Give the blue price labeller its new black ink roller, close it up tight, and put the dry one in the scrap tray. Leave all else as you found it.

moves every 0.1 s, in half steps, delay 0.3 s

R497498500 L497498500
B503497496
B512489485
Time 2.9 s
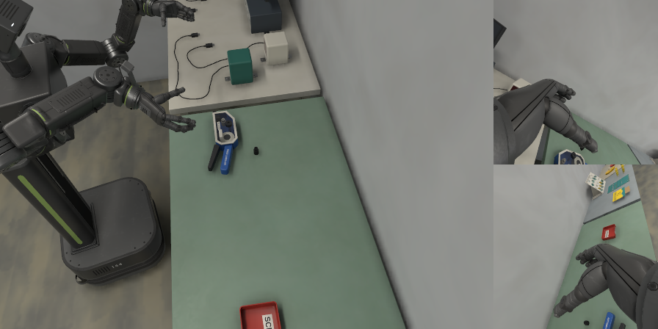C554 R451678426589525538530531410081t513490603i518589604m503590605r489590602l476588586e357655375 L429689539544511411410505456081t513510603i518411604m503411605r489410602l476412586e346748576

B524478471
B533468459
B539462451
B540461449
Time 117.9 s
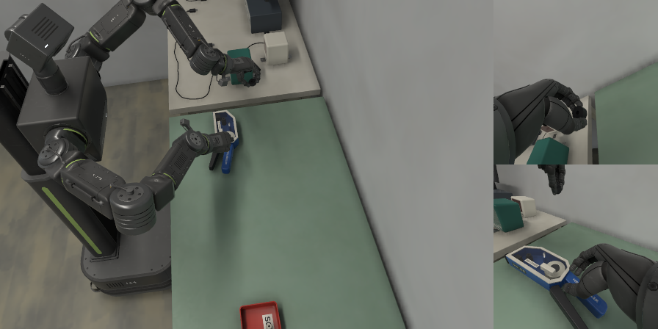C554 R462753453485582555595497531022t513522605i520557605m505557605r492534555l481534548e419693355 L489724497525596511418527449017t513476604i520446605m505447605r491464547l482465543e411666535

R499538498 L475520490486458520500e509492445
L477518491486456520500e510496447
L472522489486456520500e510500450
L456540480489456515500e511504454
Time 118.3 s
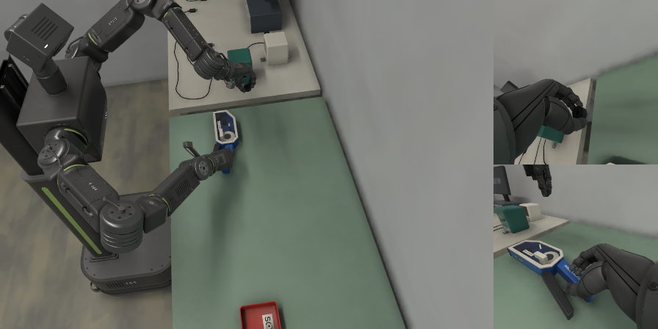C554 R462759447480577561594496535022t513522605i520557605m505557605r492533556l482533550e417699352 L485728495511599507431513429017t513476604i520446605m505447605r491464547l482465543e412663526

L436560468494456508500e509504453
L428570464498456504500e509504445
L430574468500454500500e509508440
Rm499501502 L445574476500452500500e513518441
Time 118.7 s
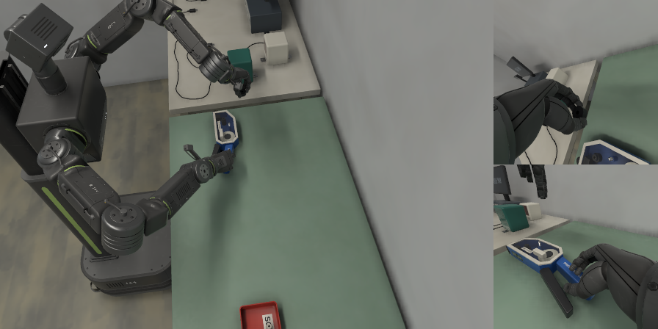C554 R462760447481576562593495535022t513522605i520557605m506556604r492533556l482533550e417700351 L478734492501600500452500412017t513476604i520446605m505447605r491464547l482465543e413663519

L459572483500454500500e518530448
L475564490500462500500e519534458
L486550496500472500500e517532470
L494532500500482500500e511522482
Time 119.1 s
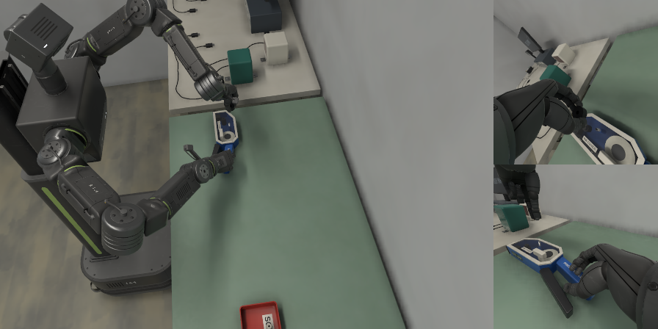C554 R462760447481576562593495535022t513522605i520557605m506557604r492533556l482533550e417700351 L469744487501600500473500404017t513476604i520446605m505447605r491464547l482465543e415665509

Rm498501502
hold
hold
hold
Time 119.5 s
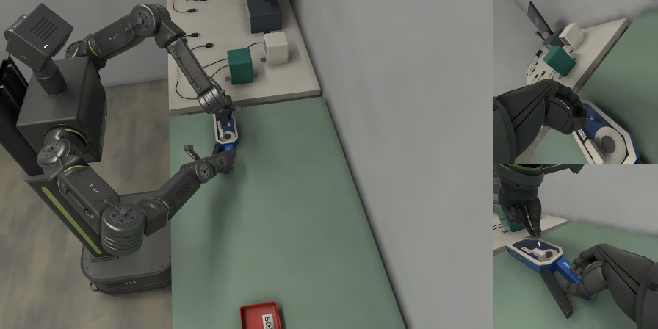C554 R462760447481576562593495535022t513522605i520557605m506556605r492533556l482533550e417700351 L467752486500600500488500401017t513476604i520446605m505447605r491464547l482465543e417668506

Rm499501502
hold
hold
Rm499502502 L500500503
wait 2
Ll501501501
hold
Rm498503502
Ll501501501
hold
Ll501501501
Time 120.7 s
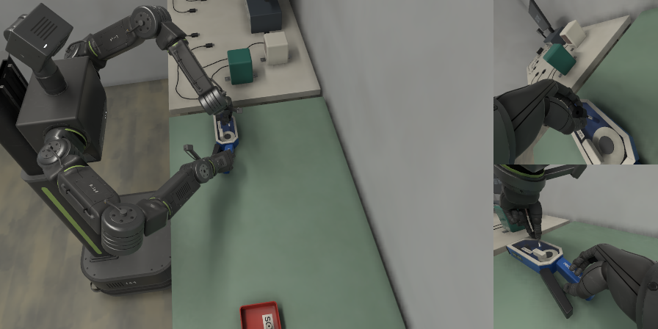C554 R462760447481576562593495535022t513522605i520557605m505556605r492533556l482533550e417700351 L467753486500600500489500401017t513476604i520446605m505447605r491464548l483467544e417669506

hold
hold
Rm499503502
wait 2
L500502500
L502506499498500501500
L503510497
L503512497
Rm499504502 L503514497
L502514499
L500514500
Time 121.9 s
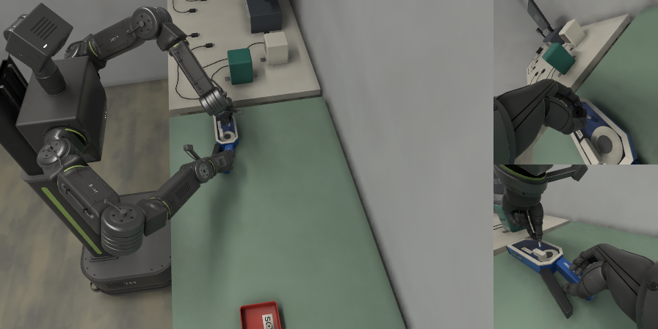C554 R462760447481576562593495535022t513522605i520557605m505556605r492533556l482533550e417700351 L467754486500600500489500401017t513476604i520446605m505447605r491464548l483467544e418670505

L500514503
L500514503e508516506
L498514501
hold
